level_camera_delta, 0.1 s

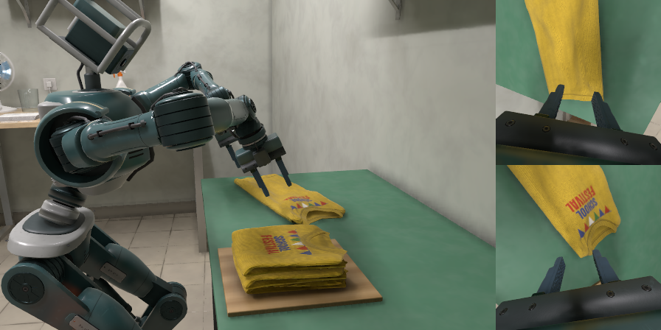R 65 309 958, 41 91 8, 91 -42 2, 49. L -9 310 1233, 39 92 4, -92 39 -3, 49. Base. Camera 1200, 0 26 97, 100 2 0

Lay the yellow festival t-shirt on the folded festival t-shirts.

R495502517504515505503 L530501492500516506503 B500500500
